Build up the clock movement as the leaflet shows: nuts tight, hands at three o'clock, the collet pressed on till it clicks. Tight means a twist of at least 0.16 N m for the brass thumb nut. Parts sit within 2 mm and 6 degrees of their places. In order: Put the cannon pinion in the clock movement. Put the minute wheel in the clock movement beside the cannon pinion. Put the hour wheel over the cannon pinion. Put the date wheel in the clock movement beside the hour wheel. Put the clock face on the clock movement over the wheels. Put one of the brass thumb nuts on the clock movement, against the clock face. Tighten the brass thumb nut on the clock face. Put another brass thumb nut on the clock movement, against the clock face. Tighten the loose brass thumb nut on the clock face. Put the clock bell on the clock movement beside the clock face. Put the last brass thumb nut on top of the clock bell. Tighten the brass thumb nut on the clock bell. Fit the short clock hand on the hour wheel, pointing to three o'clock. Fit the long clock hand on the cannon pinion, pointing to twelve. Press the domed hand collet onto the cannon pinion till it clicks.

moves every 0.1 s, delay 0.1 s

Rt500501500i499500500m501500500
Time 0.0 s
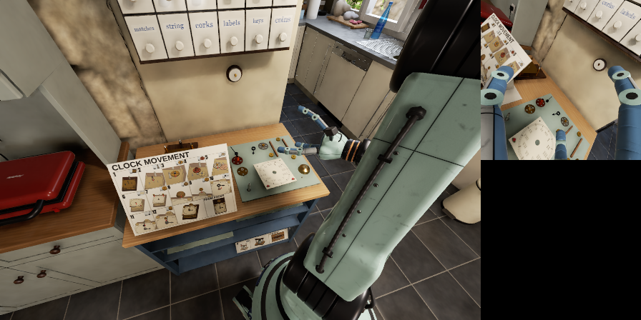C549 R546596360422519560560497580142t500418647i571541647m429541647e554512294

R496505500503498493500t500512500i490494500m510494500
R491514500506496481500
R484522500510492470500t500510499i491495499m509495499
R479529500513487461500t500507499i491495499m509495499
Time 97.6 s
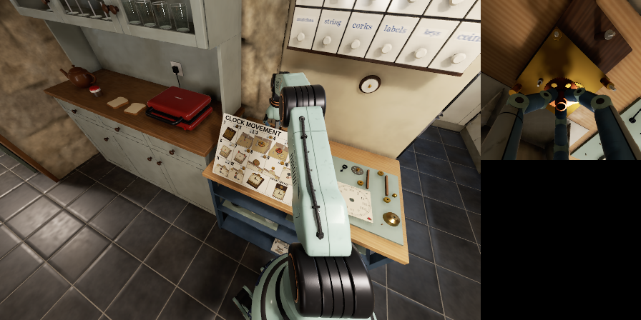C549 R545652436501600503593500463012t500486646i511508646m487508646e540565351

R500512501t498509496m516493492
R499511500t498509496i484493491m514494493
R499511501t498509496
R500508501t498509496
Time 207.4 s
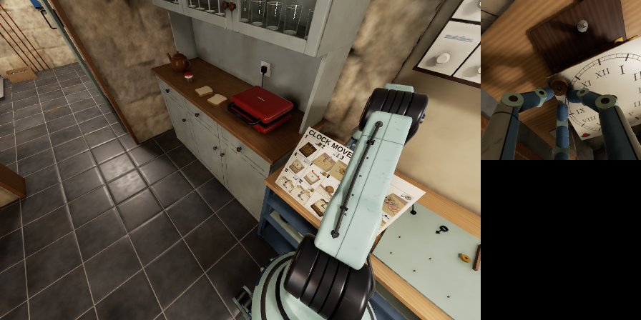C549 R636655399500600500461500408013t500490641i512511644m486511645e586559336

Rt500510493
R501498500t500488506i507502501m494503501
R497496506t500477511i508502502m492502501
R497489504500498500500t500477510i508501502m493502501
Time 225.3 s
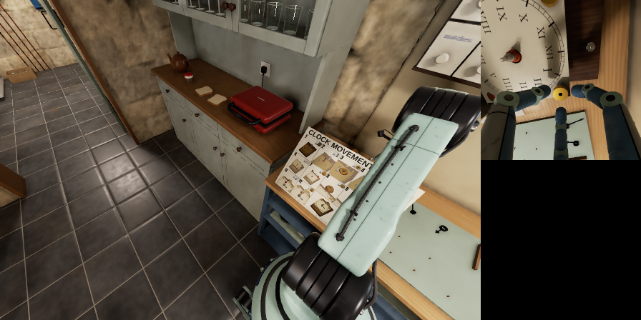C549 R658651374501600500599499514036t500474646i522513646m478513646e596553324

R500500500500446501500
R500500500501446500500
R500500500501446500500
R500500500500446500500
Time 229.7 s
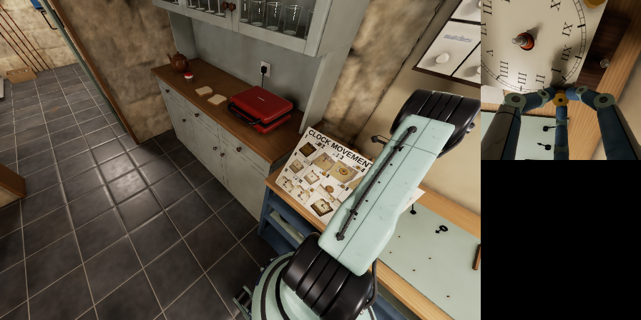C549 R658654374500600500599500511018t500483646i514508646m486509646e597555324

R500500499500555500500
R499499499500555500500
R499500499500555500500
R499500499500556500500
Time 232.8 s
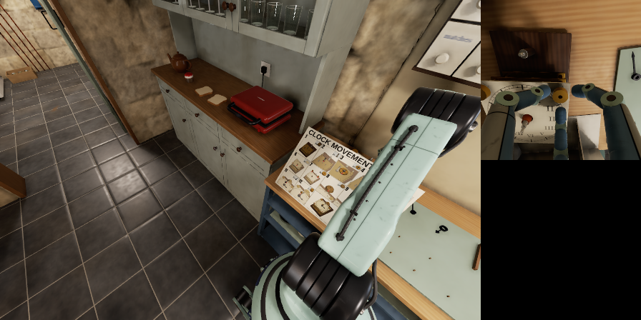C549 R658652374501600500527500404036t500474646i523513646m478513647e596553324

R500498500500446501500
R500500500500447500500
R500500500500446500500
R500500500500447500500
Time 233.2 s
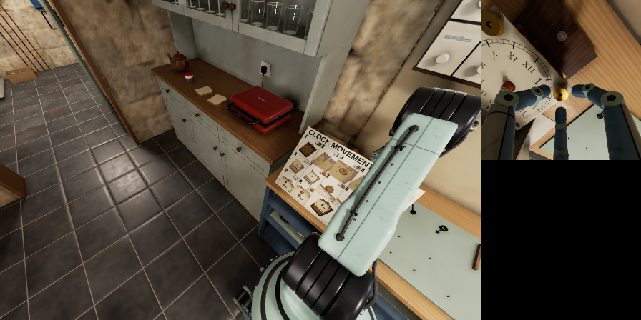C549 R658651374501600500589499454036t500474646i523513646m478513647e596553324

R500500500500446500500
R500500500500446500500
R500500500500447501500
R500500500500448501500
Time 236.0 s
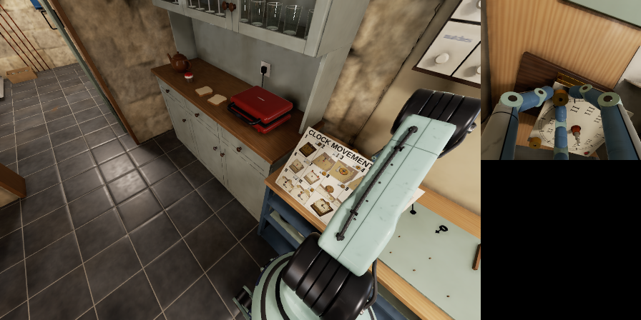C549 R658654374500600501411500455025t500480646i518511646m483509647e597554324

R500500500500524500500t500499500i496498500m505498500
R500500500499544500500m500500499
R500500500499552500500i499499500m500500499
R500500500500554500500t500507498i494497497m508494496
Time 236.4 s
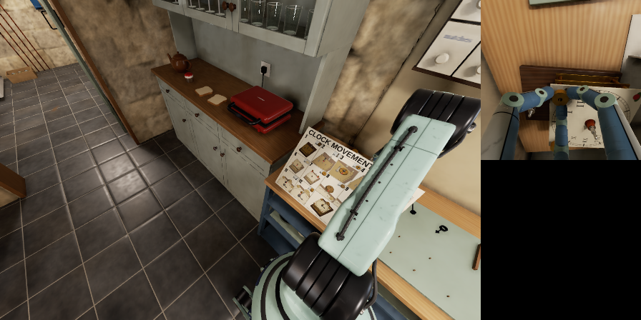C549 R658654374500600500400500509023t500479646i516509647m484511647e597554324

R500500500500555500500t500513495i487493493m516490492
R501500500499555500500t500516493i482490489m521487488
R500500500499555500500
R500500500500555500500
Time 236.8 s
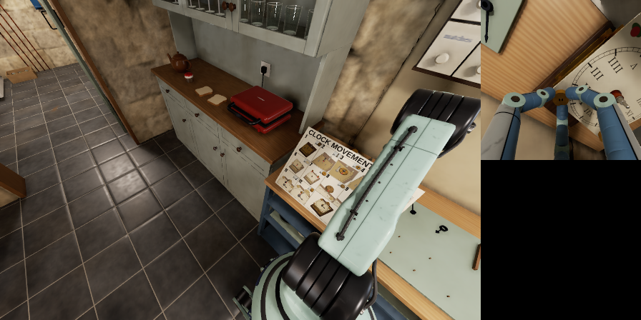C549 R658654374500600500441500580018t500482646i516507645m487511646e597554324

R500500499500554500500i482493490m517485488
R500500499500555501500i481494490
R500500500500554501500
R500500500499555500500
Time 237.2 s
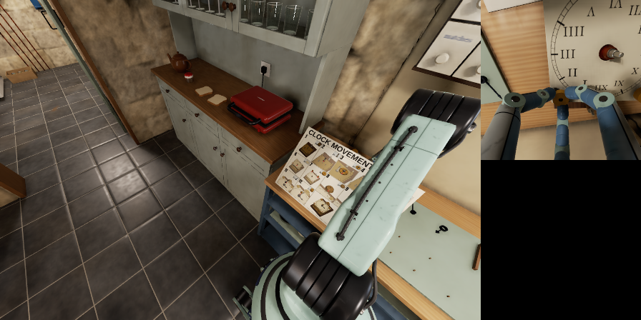C549 R658654374500600501519499598018t500482646i516506645m487511646e597554324

R499500500499556500500
R499500500500556500500i481495490m516484488
R500500499500554500500
R500500500500555501500
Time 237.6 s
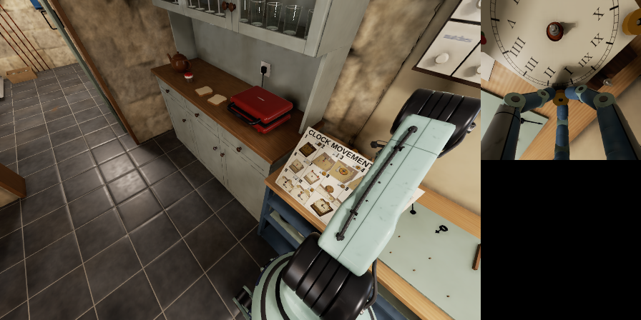C549 R658654374500600500586499551018t500482646i515507645m487510646e597554324

R500500500500554501500
R500500499499555500500
R499500500499555500500i481496490
R499500500500555500500
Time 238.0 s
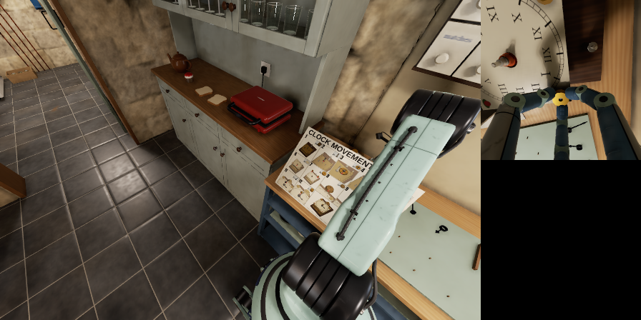C549 R658654374500600500595500469018t500482646i515507645m487510646e597554324

R500500499500554500500
R500500500500555500500
R499500500499554500500
R499500500499554500500
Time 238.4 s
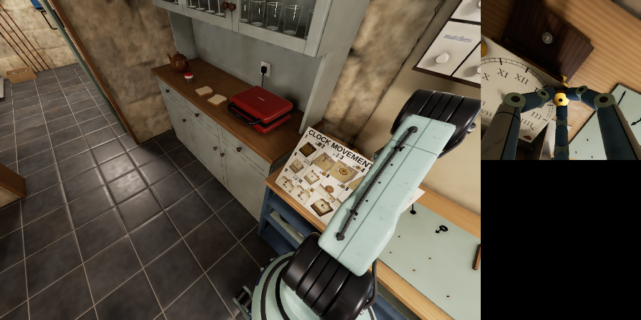C549 R658654374500600500542500409018t500482646i515508645m486510646e597554324

R499500500500556500500
R499500500500554500500
R500500500500555500500
R500500500499550500500
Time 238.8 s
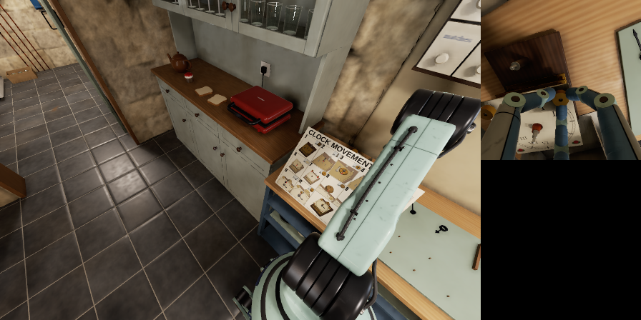C549 R658655374500600501460501408018t500482646i514508645m486509646e597554324

R499500500499532500500
R499500500500511500500
Rt500511495i485497493m516488490
Rt500513494i483496492m518487489
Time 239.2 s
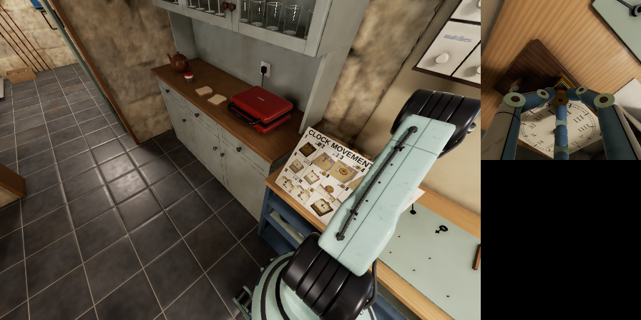C549 R658654374500600501436500423018t500482646i514508645m486509646e597554324

Rt500511495i487496494m515489491
Rt500504498i495499498m505496497
Rt500499500i501500500m499500500
Rt500497500i502502500m497501500
Rt500495500i504503500m496502500
Rt500493500i506504500m492504500
Rt500495500m494503500
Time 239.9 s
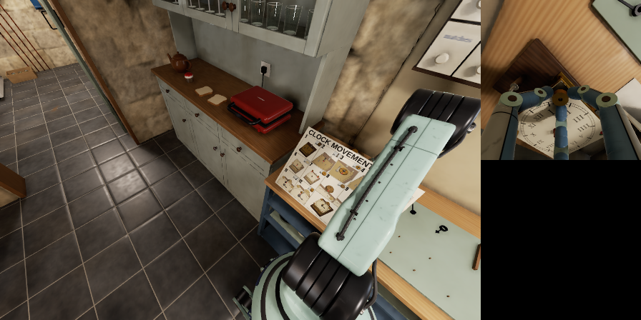C549 R658655374500600500436500423029t500476646i519511646m481512647e597554324

Rt500498500i504502501
R501500500500499500500m499500500
R501499500500493500500
R500498500500484500500
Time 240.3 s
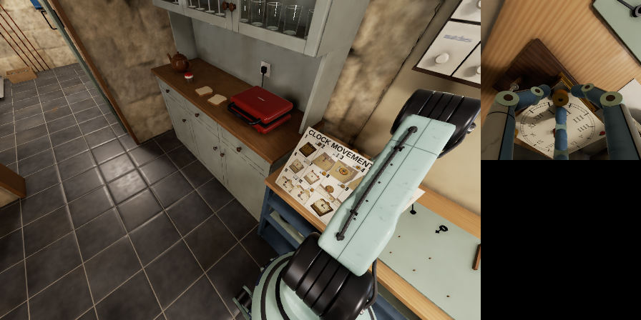C549 R658654374500600500440500420036t500474646i522513646m478513647e597554324

R500496500500467500500
R500496500501451500500
R500495500501443500500
R500495500500442500500
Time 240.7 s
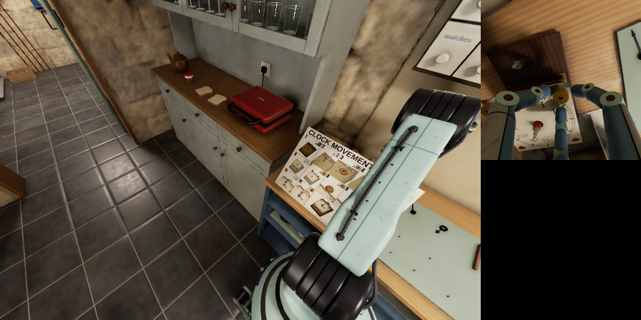C549 R658653374500600501502501400036t500474646i523513646m478513647e597553324

R500496500500442500500
R500498500501442500500
R500499500501442500500
R500499500500442500500
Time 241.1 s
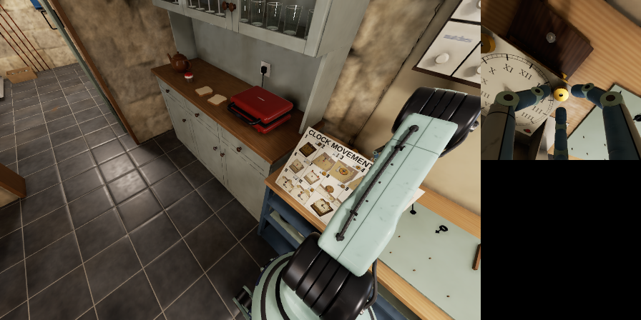C549 R658651374500600501579500438036t500474646i523513646m478513647e596553324

R500500500500443500500
R500500500501443500500
R500500500501442500500
R500500500500442500500
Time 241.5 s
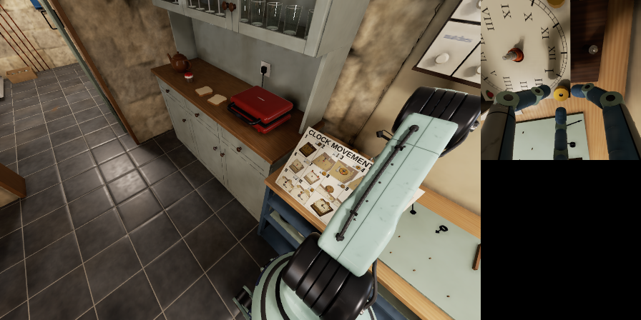C549 R658651374500600501598500521036t500474646i523513646m478513647e596553324

R500500500500442500500
R500500500501444500500
R500500500501442500500
R500500500500442500500
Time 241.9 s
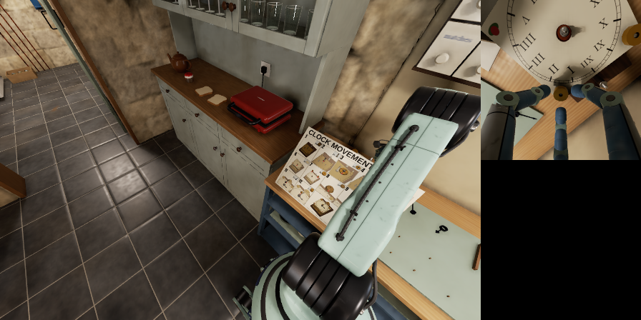C549 R658651374500600501545499589036t500474646i523513646m478513647e596553324

R500500500500443500500
R500500500500441500500
R500500500501442500500
R500501500501442500500
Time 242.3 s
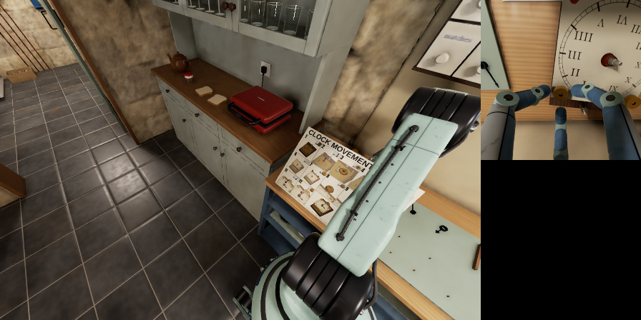C549 R658651374500600501461499592036t500474646i523513646m478513647e597553324

R500502500500442499500
R500504500500442499500
R500505500501442500500
R500505500501442500500
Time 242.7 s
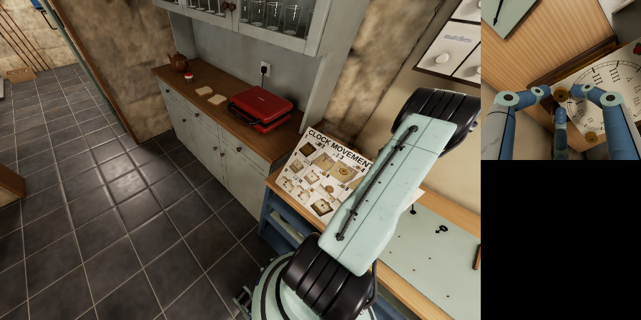C549 R658653374500600501404500528036t500474646i523513646m478513647e597554324

R500505500500441500500
R500504500500447500500
R500502500501468500500
R500501500501488500500
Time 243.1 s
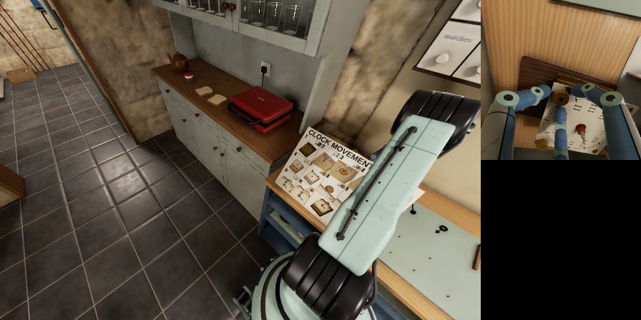C549 R658654374500600500410500457036t500474646i523513646m478513647e597554324

hold
R500500500
Rt500504500i496498500m504498500
R500500500499501499500
Rt500504500i496498500m504497500
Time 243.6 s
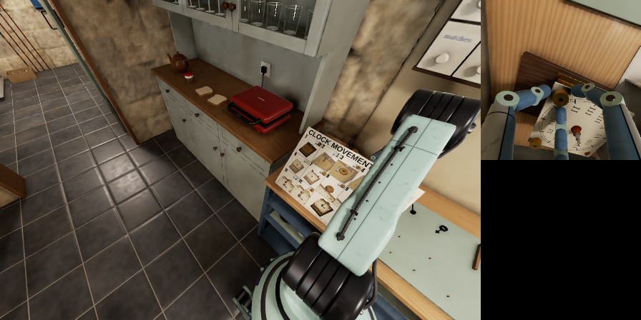C549 R658655374500600501411500455032t500476646i521512647m479512647e597554324

Rt500504500i496498500m504497500
Rt500504500i496498500m504497500
Rt500504500i496498500m505498500
R500500499500504500500t500504501i496497500m501500500
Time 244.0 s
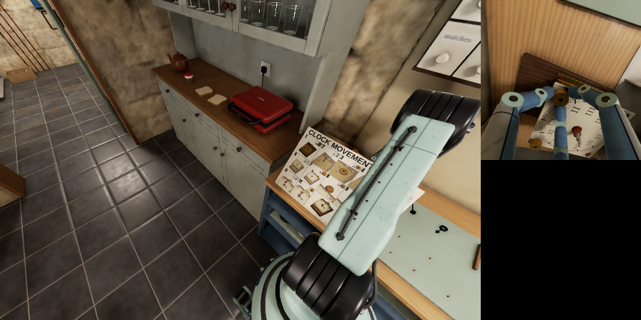C549 R658655374500600500410500456023t500481646i517510647m483509647e597554325

R500500499500523500500t500501500i499499499m502499499
R500500500500544500500t500505497i492496496m509494495
R500500500499554500500t500511494i485493492m517490491
R500500500499555500500t500515492i481491489m520487488
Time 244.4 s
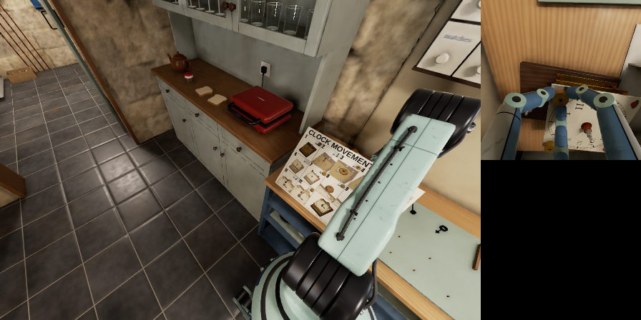C549 R658655374500600500400500499020t500482646i515508646m484510647e597554325

R500500500500555500500
R500500499500555500500m518488489
R500499499500555500500i483491490
R500499499499555500500
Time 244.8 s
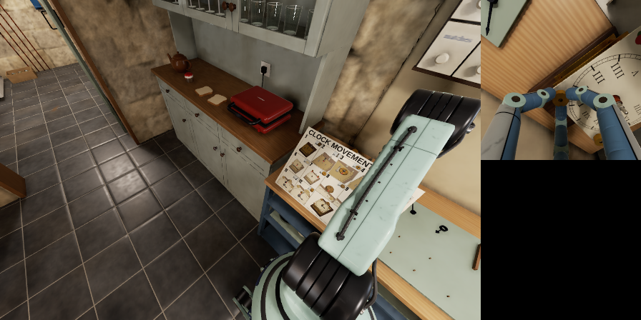C549 R658655374500600500433500574018t500483646i514509646m485509646e597554324

R500499499499555500500m518487489
R500500499500555499500
R500499499500556499500
R500499499500556500500
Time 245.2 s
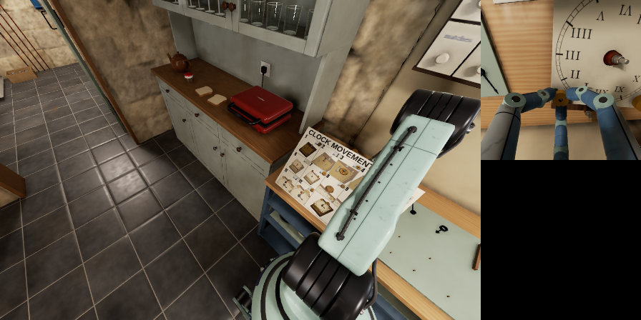C549 R658655374501600500510500599018t500483646i514508646m485509646e597554324

R500500499500555500500
R500499499500554500500
R500499499500554500500
R500500499500555500500
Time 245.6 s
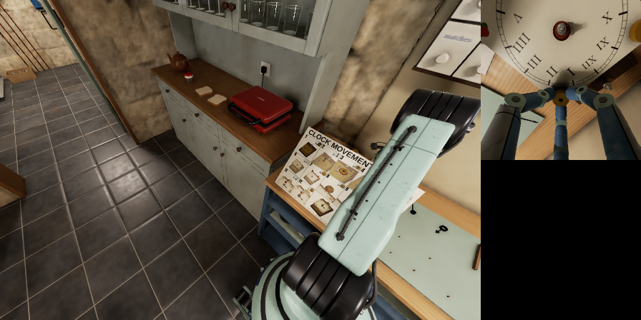C549 R658655374501600500581499558018t500483646i515508646m485509646e597554324

R499500499500554500500
R499499500500554500500
R500499500500556500500
R500500500500555500500
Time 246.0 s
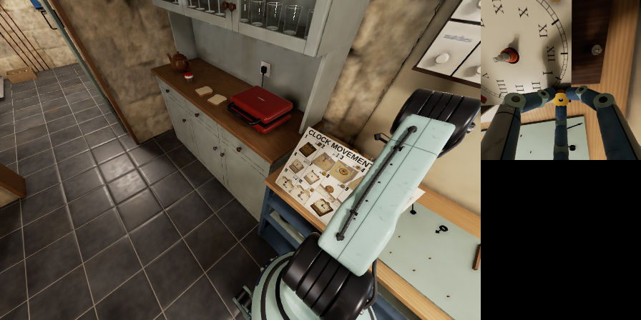C549 R658655374501600500598499479018t500483646i515508646m485509646e597554324

R500500500500555500500
R500499500500554500500m517487489
R500500500500555500500
R500500500500554500500
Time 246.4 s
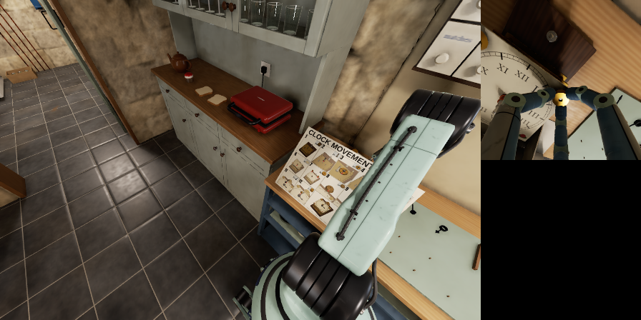C549 R658655374500600500550500413018t500483646i515508646m485508646e597554325

R500499500500556500500
R500500500499555500500
R500500500499556500500
R500500500500550499500
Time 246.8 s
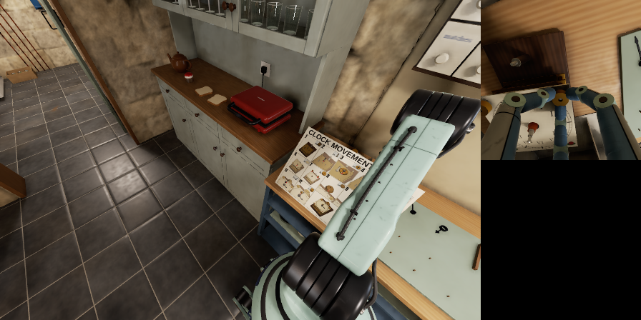C549 R658655374500600500468500405018t500483646i514508646m485508646e597555325

R500500500500531499500
R500499500500511500500
hold
R500500500500500500500
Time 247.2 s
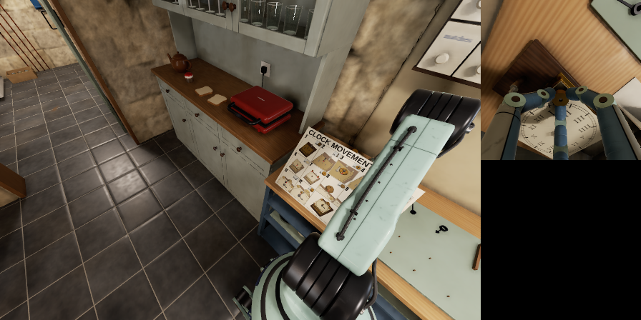C549 R658655374500600500435500424018t500483646i514508646m485508646e597554325

hold
Rt500510495i487493493m513490492
Rt500504499i495498498m505497498
Rt500499500i501501500m499501500
Rt500497500i503502500m497502500
R500500500t500495500i504502500m496502500
Rt500493500i507504500m493504500
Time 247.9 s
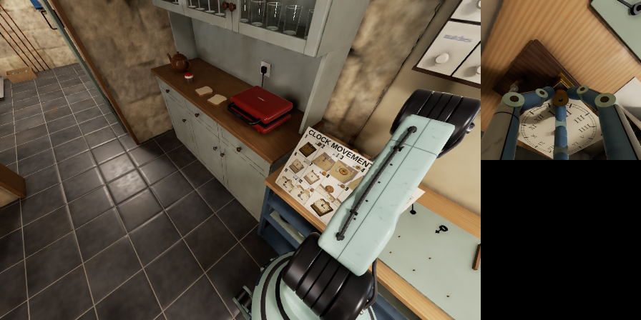C549 R658655374500600500435500424025t500479646i517510646m482510647e597554325

Rt500495500i505503500m495503500
Rm497502500
R500500500500499500500
R500499500500493500500i501500501
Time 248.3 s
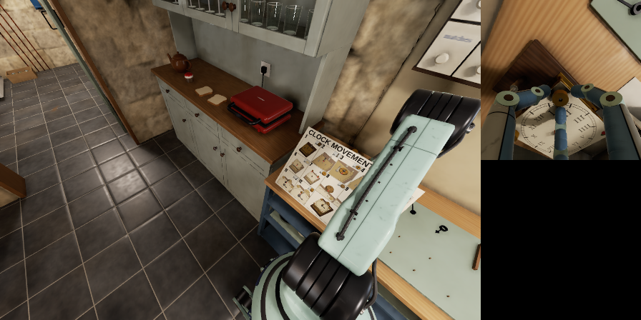C549 R658655374500600500435500424035t500474646i522513646m477513647e597554325

R500498500500484500500
R500497500500468500500
R500496500500452500500
R500495500500446500500
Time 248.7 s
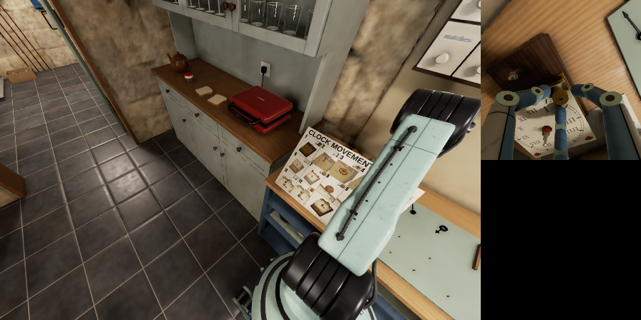C549 R658654374501600500477500403036t500474646i523513647m477513647e597554324

R500495500500444501500
R500496500500443501500
R500498500501445500500
R500498500501444500500
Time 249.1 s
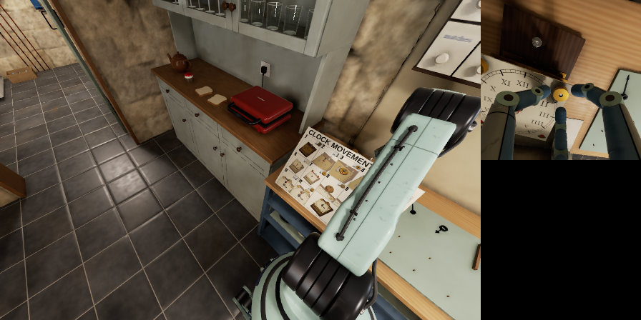C549 R658652374501600500558500419036t500474646i523513647m477513647e596553324

R500499499500444500500
R500500500500443500500
R500500500500443501500
R500500500500444501500
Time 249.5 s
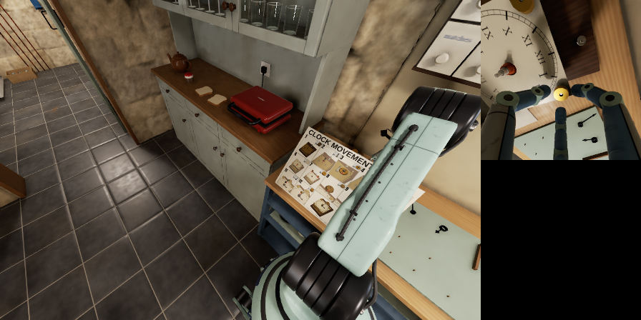C549 R658651374500600500600500492036t500474646i523513647m477513647e596553324

R500501500500444500500
R500501500500445500500
R500500500500443500500
R500500500500443500500
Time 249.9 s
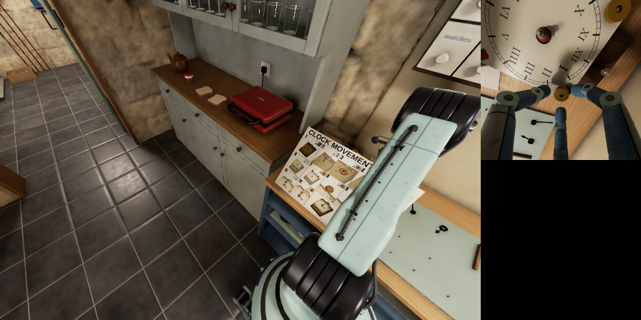C549 R658652374501600500571500570036t500474646i523513647m477513647e596553324

R500500500500445501500
R500500500500445501500
R500500500500444500500
R500502500500443500500
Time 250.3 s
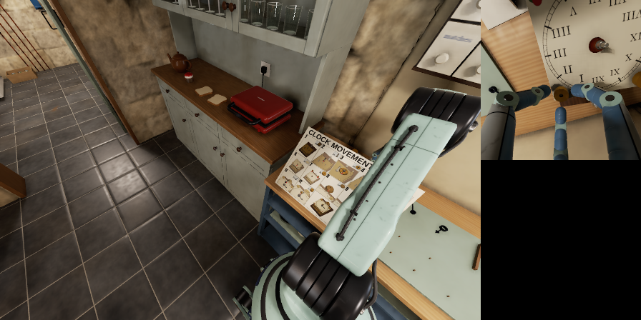C549 R658652374500600500494500600036t500474646i523513647m477513647e596553324

R500504500500444500500
R500505500500443500500
R500505500500444500500
R500505500500445501500
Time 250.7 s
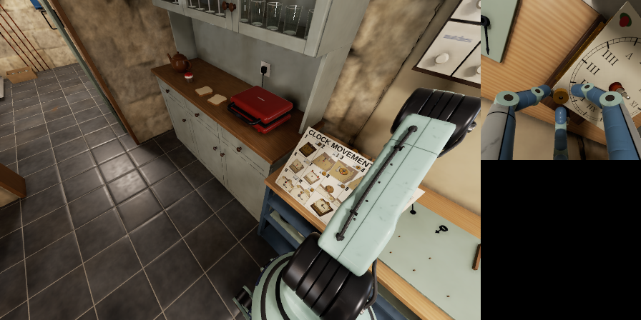C549 R658654374501600500421501561036t500474646i523513647m477513647e597554324

R500504500500448501500
R500502500501468500500
hold
hold
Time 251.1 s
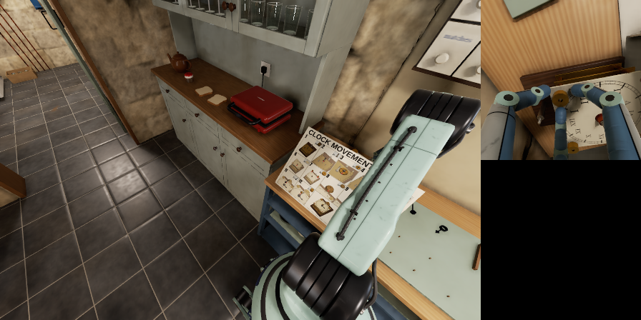C549 R658655374500600500401500515036t500474646i523513647m477513647e597554325

R500500500500500500500
hold
Rt500504501i495497500m505498500
hold
R501500501t500504500i495497500m505497500
Rt500506500i494497500m505497500
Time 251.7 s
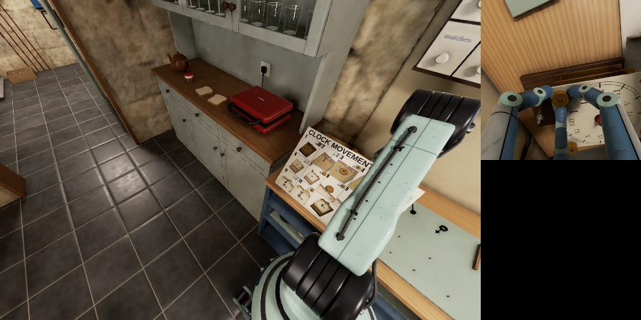C549 R658655374500600500401500515027t500478647i519510647m482511647e597555325

Rt500506500i495497500m504497500
R499500500500499500500t500505500i494497500m505497500
Rt500504498i494497497m505497497
Rt500512493i484491490m516491490
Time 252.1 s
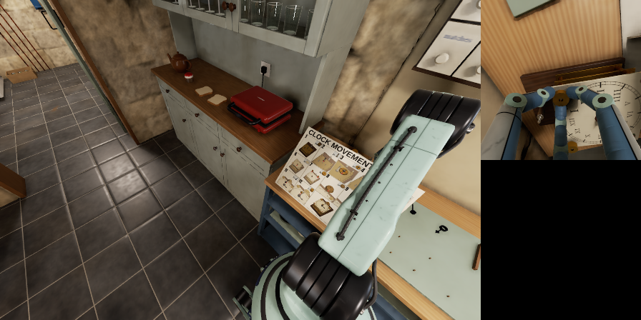C549 R658655374500600500401500514020t500481647i516508648m484509647e597555325

R500500500500504500500t500521488i475486482m525486483
R500500500500523500500t500523487i472485480m527485481
R500499500500542500500t500522488
R500499500500551500500
